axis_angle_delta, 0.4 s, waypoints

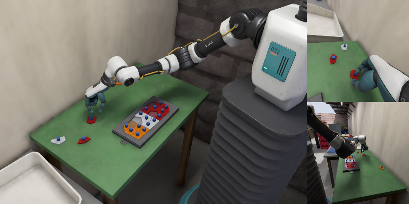R 481 -507 928, 10 18 -98, 85 -53 -1, 11, tips 15 28 124, 15 66 126, 6 43 74, -10 40 66, -22 39 60. Base. Camera 825 344 1726, -47 -61 -64, -81 59 3

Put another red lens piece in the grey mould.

position: 2.1 -2.3 -1.4; rotation: 0.23 -0.25 -0.94 6.9; gripper: 1.2; thumb: 0.0 0.0 0.0; index: 0.0 -0.1 0.0; middle: 0.0 0.0 -0.1; ring: 0.0 0.0 0.0; little: 0.1 0.0 0.0
base: 0.0 0.0 0.0
